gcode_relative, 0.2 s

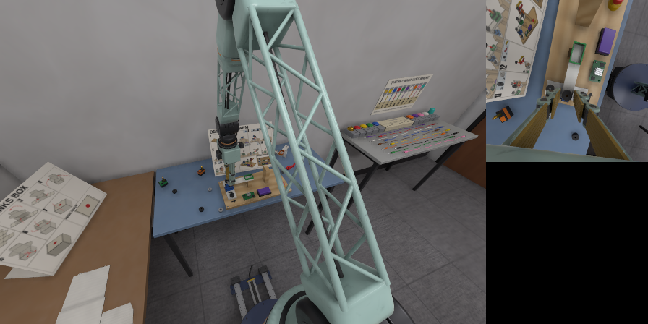R 719 42 111, 0 0 -100, -100 -9 0, 36. Base. Camera 60 184 826, 71 -23 -66, -31 -95 0

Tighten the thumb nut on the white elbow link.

G91 G1 X0.0 Y0.0 Z0.0 A0.0 B0.0 C17.3 S36.3
